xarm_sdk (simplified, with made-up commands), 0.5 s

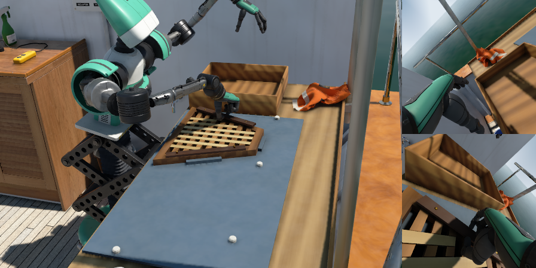R 473 13 889, 3 2 -100, 34 94 2, 10, tips 17 29 107, 18 64 108, 7 45 64, -10 42 57, -22 41 52. L 462 473 1101, 0 0 -100, -100 0 0, 96, tips 15 12 123, 21 -106 124, 4 -106 125, -12 -107 122, -28 -104 102. Base. Camera 923 -1483 1677, -31 82 -48, 95 32 -6
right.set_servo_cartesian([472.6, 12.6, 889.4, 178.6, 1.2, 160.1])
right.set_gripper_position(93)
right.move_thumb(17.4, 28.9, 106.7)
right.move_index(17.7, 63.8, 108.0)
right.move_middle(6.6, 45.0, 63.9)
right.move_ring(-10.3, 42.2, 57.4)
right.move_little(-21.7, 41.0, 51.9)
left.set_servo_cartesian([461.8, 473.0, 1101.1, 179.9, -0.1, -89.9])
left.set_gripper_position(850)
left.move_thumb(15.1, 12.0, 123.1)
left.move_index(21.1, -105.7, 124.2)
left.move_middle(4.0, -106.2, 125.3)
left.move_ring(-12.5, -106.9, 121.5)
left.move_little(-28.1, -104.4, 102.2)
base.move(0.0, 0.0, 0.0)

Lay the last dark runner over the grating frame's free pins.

right.set_servo_cartesian([471.8, 13.0, 885.2, 178.8, 0.7, 160.2])
right.set_gripper_position(0)
right.move_thumb(17.0, 31.0, 105.5)
right.move_index(18.7, 59.3, 106.6)
right.move_ring(-10.5, 41.6, 57.3)
right.move_little(-21.1, 40.2, 52.4)
